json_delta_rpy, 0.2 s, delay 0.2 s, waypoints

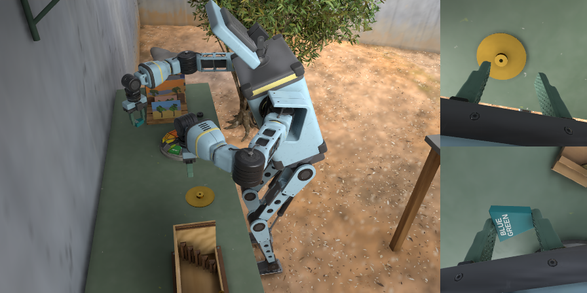R 643 -177 83, 0 0 -100, -77 -63 1, 49. L 405 288 141, 1 0 -100, 3 -100 0, 62. Base. Camera 400 1376 1071, -8 -79 -61, -99 11 -1

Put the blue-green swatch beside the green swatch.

{"right": {"position": {"x": -78.3, "y": 72.9, "z": 8.1}, "rotation": {"roll": 0.1, "pitch": 0.2, "yaw": 19.9}, "grip": 0.34}, "left": {"position": {"x": 0.5, "y": 0.0, "z": 0.5}}, "base": {"forward": 0.1, "left": 0.0, "turn_left": 0.0}}
